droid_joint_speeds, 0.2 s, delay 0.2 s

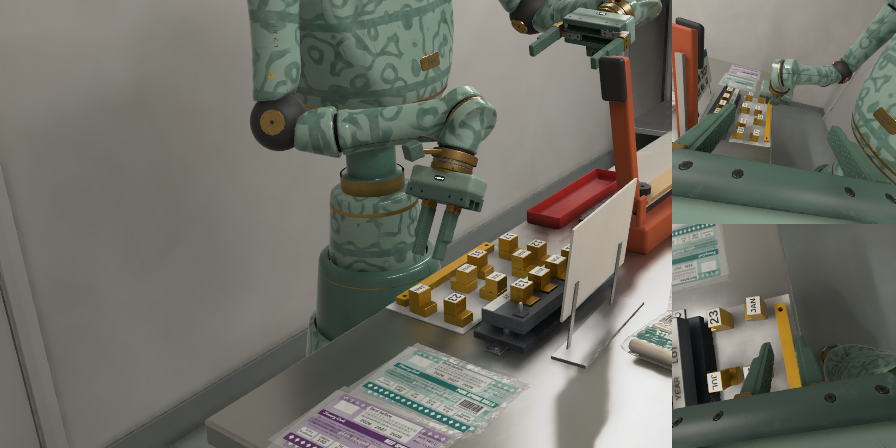R joints 3 17 -27 103 45 -144 -5, 311 -289 63, -4 -51 -86, -100 8 0, 26. L joints 22 29 -27 100 134 -92 140, 370 62 287, -20 -95 -25, -98 19 7, 110. Torso joints 471. Base. Camera 973 -1316 617, -59 72 -38, 79 60 -8

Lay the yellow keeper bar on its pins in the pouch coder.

[0.03, 0.00, -0.05, -0.11, -0.05, 0.11, 0.02, 0.76, 0.00, 0.00, 0.00, 0.00, 0.00, 0.00, 0.00, 0.00, 0.000, 0.000, 0.000, 0.00]
